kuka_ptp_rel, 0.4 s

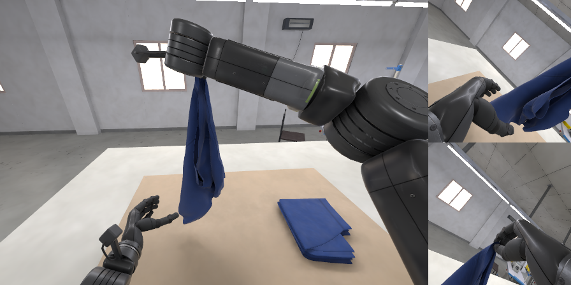R joints 122 9 -85 75 -146 83 -107, 609 -5 697, 76 -12 -64, 63 -10 77, 0, tips 18 47 123, 23 61 126, 6 43 124, -12 47 122, -28 49 109. L joints 1 11 -16 138 -9 -57 101, 452 121 329, 70 -69 -19, -70 -72 1, 83, tips 15 2 125, 21 -96 125, 4 -96 125, -12 -96 122, -28 -97 106. Torso joints 397. Base. Head -4 25. Camera 84 -6 716, 90 -6 -42, -7 -100 0

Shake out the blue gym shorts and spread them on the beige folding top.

R: GRIP(0.1)
L: PTP_REL {A1 6.20, A2 -8.48, A3 -12.24, A4 -3.69, A5 -23.07, A6 -9.97, A7 8.21}
L: GRIP(73.9)
L: SET_thumb({thumb_x -0.1, thumb_y -4.1, thumb_z 0.0})
L: SET_index({index_x 0.1, index_y 4.7, index_z 0.2})
L: SET_middle({middle_x 0.0, middle_y 5.2, middle_z 0.2})
L: SET_ring({ring_x 0.0, ring_y 4.9, ring_z 0.0})
L: SET_little({little_x 1.0, little_y 4.0, little_z 2.0})
